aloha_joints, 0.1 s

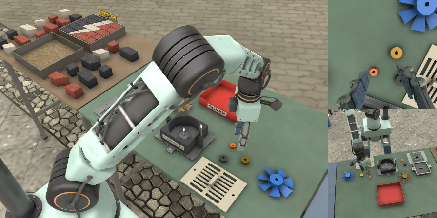R joints 43 39 38 97 -29 54 -122, 525 -137 81, 0 1 -100, -79 -61 0, 56. Torso joints 327. Base. Camera -88 -404 812, 52 52 -68, 67 -74 -6
[0.757, 0.687, 0.670, 1.698, -0.501, 0.939, -2.124, 0.41, 0.327, 0.000, 0.000, 0.000]

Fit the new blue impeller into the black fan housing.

[0.844, 0.705, 0.631, 1.672, -0.493, 0.933, -2.162, 0.41, 0.327, 0.000, 0.000, 0.000]
